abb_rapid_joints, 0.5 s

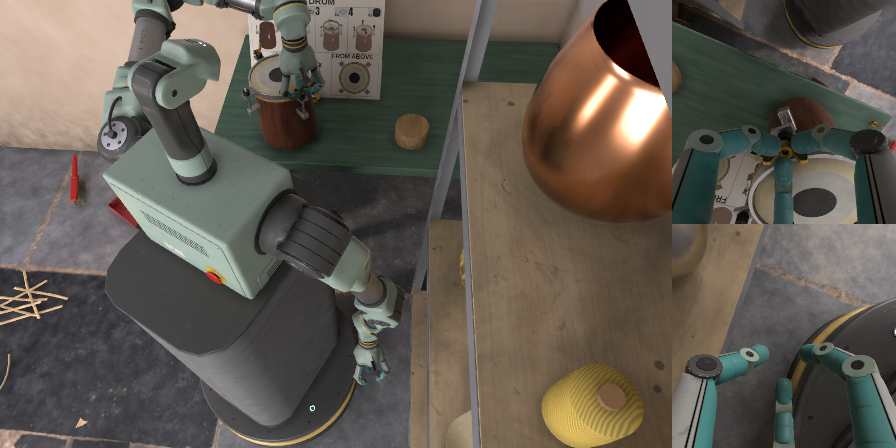R joints 17 19 -109 39 -134 46 117, 88 -315 333, -34 -25 -91, -28 95 -15, 36, tips 0 -26 146, 22 13 147, -22 13 147. L joints 114 29 -112 105 -99 90 -149, 474 126 991, 0 0 -100, -98 20 0, 14, tips 0 16 131, 11 -5 130, -14 -8 131. Torso joints 338. Base. Camera -249 -478 1839, 43 31 -85, 53 -85 -4
T_ROB_R: MoveAbsJ [16.9,19.5,-108.9,38.7,-134.1,46.4,117.0], vmax, fine, tool0;
T_ROB_R: g_MoveTo 35.6;
T_ROB_R: Set_thumb [0.0,-25.7,146.4];
T_ROB_R: Set_index [22.3,12.9,146.7];
T_ROB_R: Set_middle [-22.5,12.9,146.7];
T_ROB_L: MoveAbsJ [114.2,29.4,-111.9,105.3,-98.8,90.4,-148.9], vmax, fine, tool0;
T_ROB_L: g_MoveTo 14.0;
T_ROB_L: Set_thumb [0.0,16.4,131.5];
T_ROB_L: Set_index [11.3,-5.5,129.7];
T_ROB_L: Set_middle [-13.6,-8.5,131.0];
Set_torso [337.6];
Set_base [0.0,0.0,0.0];

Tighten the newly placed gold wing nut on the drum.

T_ROB_R: g_MoveTo 35.8;
T_ROB_R: Set_thumb [0.0,-25.7,147.0];
T_ROB_R: Set_index [23.0,13.0,146.6];
T_ROB_R: Set_middle [-22.0,13.0,146.6];
T_ROB_L: MoveAbsJ [112.1,30.2,-108.9,105.2,-101.6,93.6,-89.3], vmax, fine, tool0;
T_ROB_L: g_MoveTo 48.0;
T_ROB_L: Set_thumb [0.0,29.9,133.6];
T_ROB_L: Set_index [32.3,-19.2,132.4];
T_ROB_L: Set_middle [-24.9,-14.5,131.9];
Set_base [0.0,-0.1,0.0];
